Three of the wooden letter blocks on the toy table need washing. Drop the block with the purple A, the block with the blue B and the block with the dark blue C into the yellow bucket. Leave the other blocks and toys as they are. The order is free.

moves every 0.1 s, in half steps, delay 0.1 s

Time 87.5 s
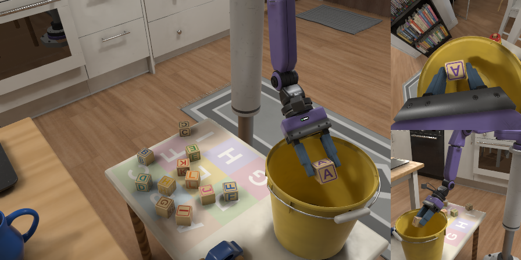C538 R558642391527559424404522483068e536545456

hold
R497498503
R485482510498502501500
R470464518494506500500
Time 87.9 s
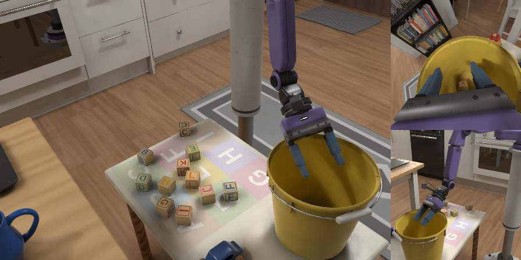C538 R557642392527559424404522483068e535545457

R452454530494510500500
R433454537494514500500
R421464543496514499500e457462519
R414478552499516496500
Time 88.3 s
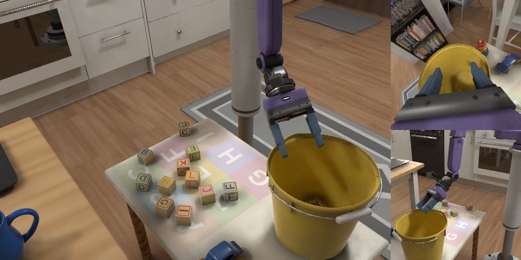C538 R542631401519555419403522492068e528534460

R410496557500516494500
R414510560501516496500
R415522561503516497500
R415530561503516497500
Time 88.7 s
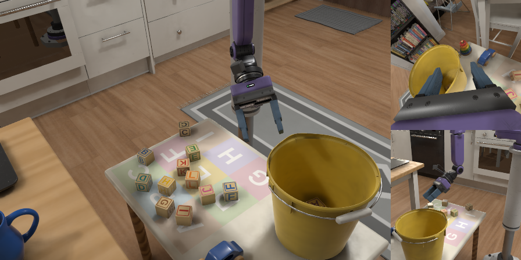C538 R525632412512555417403525502068e519532461

R415536561502516499500
R418540559504516499500
R420542560504516499500
R420544560504516501500
